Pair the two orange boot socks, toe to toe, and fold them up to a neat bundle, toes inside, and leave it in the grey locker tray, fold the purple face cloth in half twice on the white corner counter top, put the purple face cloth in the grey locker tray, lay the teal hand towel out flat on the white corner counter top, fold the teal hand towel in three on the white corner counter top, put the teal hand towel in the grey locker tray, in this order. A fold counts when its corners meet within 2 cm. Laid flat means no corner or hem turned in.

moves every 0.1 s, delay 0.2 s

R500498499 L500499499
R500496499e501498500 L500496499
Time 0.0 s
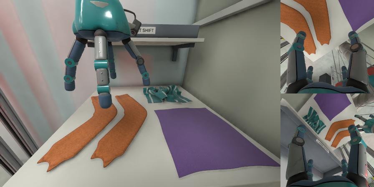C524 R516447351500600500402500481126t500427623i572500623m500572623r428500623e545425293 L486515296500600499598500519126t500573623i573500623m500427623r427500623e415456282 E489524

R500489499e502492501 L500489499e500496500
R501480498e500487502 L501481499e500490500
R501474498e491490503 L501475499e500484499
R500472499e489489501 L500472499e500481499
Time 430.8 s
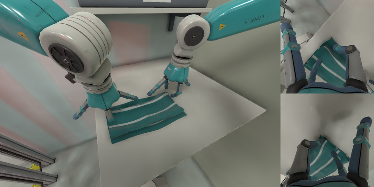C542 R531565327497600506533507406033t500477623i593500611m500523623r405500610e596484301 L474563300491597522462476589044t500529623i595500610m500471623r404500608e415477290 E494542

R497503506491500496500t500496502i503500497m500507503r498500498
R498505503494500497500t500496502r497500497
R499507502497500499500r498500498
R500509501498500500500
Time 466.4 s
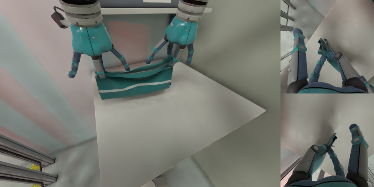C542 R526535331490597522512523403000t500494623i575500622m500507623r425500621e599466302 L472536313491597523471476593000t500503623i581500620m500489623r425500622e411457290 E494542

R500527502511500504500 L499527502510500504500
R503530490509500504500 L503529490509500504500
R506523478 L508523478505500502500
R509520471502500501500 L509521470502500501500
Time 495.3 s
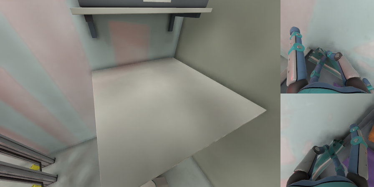C542 R505460405466550579504585448000t500498623i576500622m500510622r425500622e565449305 L453460382455548575487413548000t500504624i585500617m500491622r424500622e430434287 E494542

hold
hold
hold
hold
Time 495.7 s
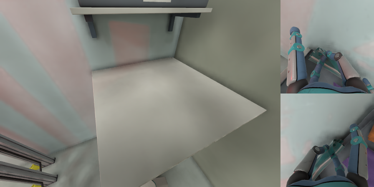C542 R505460405466550579504585448000t500498623i576500622m500510622r425500622e565449305 L453460382455548575487413548000t500504624i585500617m500491622r424500622e430434287 E494542

hold
R500505499499501501500 L498506502498500502500
R500513498497502502500 L497513505496501503500
R501517498495503502500 L497517506495501503500
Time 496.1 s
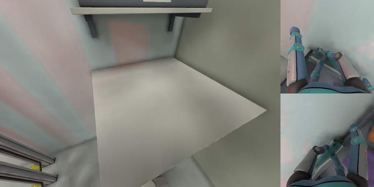C542 R505460405466550579503585448000t500498623i576500622m500510622r425500622e565449305 L453460382455548575487413548000t500504624i585500617m500491622r424500622e430434287 E494542

R502517497495503501500 L498517504494501502500
R504518492493501499500 L501519497492500500500
R506519488490500497500 L504519489490499497500
R508519485488500495500 L506519484488499496500
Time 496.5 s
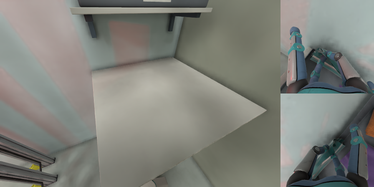C543 R505468404467555577500581442000t500498623i576500622m500510622r425500622e565451306 L452468384454553571491417556000t500504624i585500617m500491623r424500621e432438288 E494542

R508518482488500494500 L506519482488498495500
R508517482488500494500 L507518481488498495500
R508517482488499494500 L508517480487498495500
R507516482487499494500 L507517479487497494500
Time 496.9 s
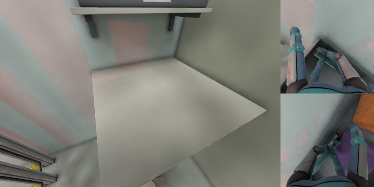C542 R508477398472569567506570429000t500498623i576500622m500510622r425500622e567452306 L455477378457567561484428568000t500504624i585500617m500491623r424500621e432440289 E494542

R507515482487499494500 L507516479488497494500
R506514482488499494500 L506515480489497495500
R507513483489499494500 L507514481489497495500
R507513484489498495500 L507513481489497495500
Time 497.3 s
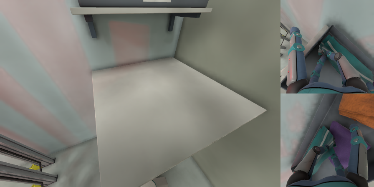C542 R511484391477582553512556418000t500498623i576500622m500511622r425500622e567453306 L458484370462580546477443579000t500504624i585500617m500491623r424500621e432442290 E494542

R506511485490498495500 L507512482489497496500
R503506490494499497500 L504507488
L501502495497500499500
R501499498
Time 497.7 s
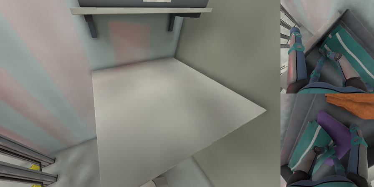C542 R513490384483590540518543411000t500498623i576500622m500511622r425500622e566453306 L461490362465588532470457585000t500504624i585500617m500491623r424500621e432444290 E494542

hold
hold
hold
hold
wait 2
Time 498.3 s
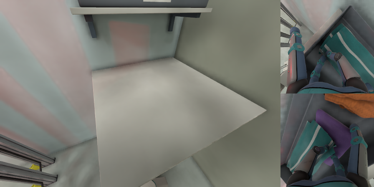C542 R513491384483590539518542411000t500498623i576500622m500511622r425500622e566454306 L461491362466589531470458586000t500504624i585500617m500491623r424500621e432445290 E494542

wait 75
Rt500521483i502500499m500470476r497500499 Lt500477482i501500499m500531474r498500499
Rt500502494i511500494m500488491r489500494 Lt500497493i504500497m500512490r491500495
Rt500478501i514500492m500511500r483500491 Lt500516499i510500492m500488499r484500491
Rt500476501i517500488m500518501r485500490 Lt500524500m500480500r485500491
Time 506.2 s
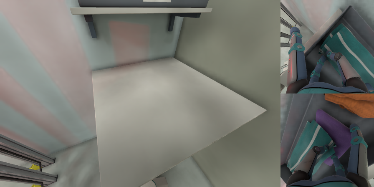C542 R513491384483590539518542411000t500497623i577500622m500511622r423500621e566454306 L461491362466589531470458586000t500504624i585500618m500491623r423500621e432445290 E494542

Rt500476501i512500491m500523502r488500491 Lt500525501m500476502r487500491
Rt500489500m500513502 Lt500513501i506500495m500486502
Rm500505501r496500497 Lt500504500i506500495m500495501r497500497
Lt500499500i503500497r497500497
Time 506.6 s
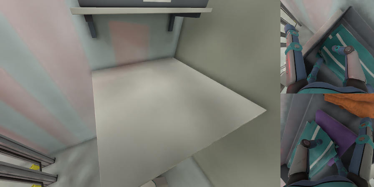C542 R513491384483590539518542411042t500472623i594500610m500527623r407500611e566454306 L461491362466589531470458586042t500528623i592500612m500473623r407500611e432445290 E494542

Rt500501500 L501499498i502500498
R500500498 L501500498r498500498
hold
R501501498 L500500498i503500497
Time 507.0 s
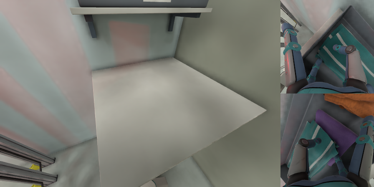C542 R513491384483590539518542411045t500471623i596500609m500529623r404500608e566454306 L461491362466589531470458586045t500529623i594500610m500471623r406500611e432445290 E494542

L500500498r498500498
R501500498 L500500498
R500499497 L501499498i502500498r498500498
L501498497r496500496
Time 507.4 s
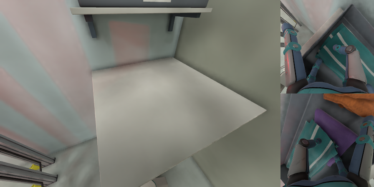C542 R513491384483590539518542411045t500471623i596500609m500529623r404500609e567454306 L461492361466589531470458586044t500529623i594500610m500471623r408500612e431445290 E494542

R501498497 Le500496499
L501498497
R501497497 L501498497
L501498497i502500498
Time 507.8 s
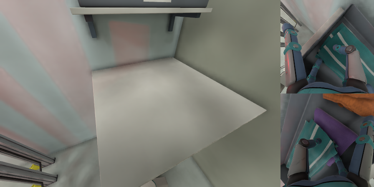C543 R514492383483590539518542411044t500471623i596500609m500529623r404500609e568454306 L461492361466589531470458586044t500529623i594500611m500471623r408500612e431444290 E494542

R501498498
R501498497 L501498498
L501498497i502500498
hold
